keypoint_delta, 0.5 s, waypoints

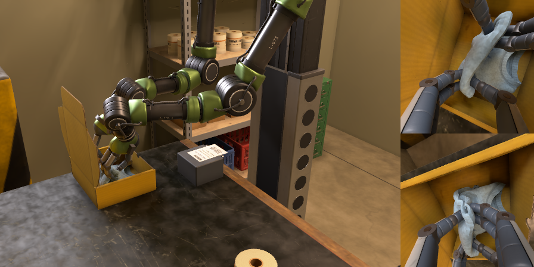R -307 689 1220, -8 98 -18, 92 14 36, 5, tips 0 -10 143, 12 12 145, -12 12 145. L -273 688 1134, -40 91 4, 68 26 69, 4, tips 0 10 142, 12 -11 145, -12 -11 145. Base. Camera 1612, 0 44 90, 100 0 0

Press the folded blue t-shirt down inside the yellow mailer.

R500500500478497492521503509t500486503i500511502m500511502 L500500499517507518483494484t500514503i500489502m500488502
